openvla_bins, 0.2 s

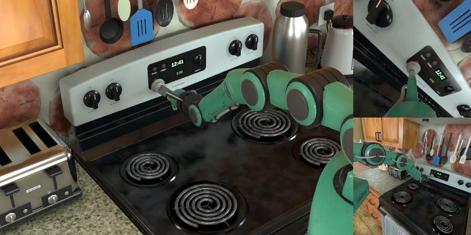R -58 -93 1751, -48 -29 83, 39 -91 -9, 40. Camera 1856, -3 -83 -55

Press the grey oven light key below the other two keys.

137 133 113 128 128 128 255
